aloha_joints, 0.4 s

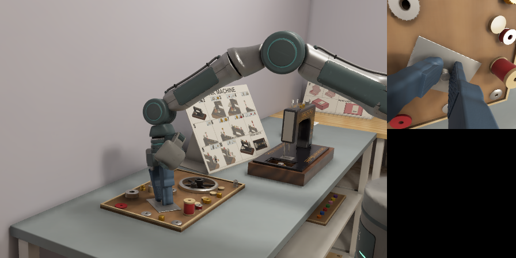R joints 10 62 64 12 65 -59, 689 -62 23, -15 22 -96, -66 70 26, 14. Torso joints 167. Base. Camera 498 1157 521, 10 -97 -23, -99 -11 5
[0.167, 1.074, 1.121, 0.214, 1.141, -1.022, 0.15, 0.167, 0.000, 0.000, 0.000]

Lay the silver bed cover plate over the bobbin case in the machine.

[0.175, 1.007, 1.158, 0.223, 1.160, -0.992, 0.14, 0.167, 0.000, 0.000, 0.000]
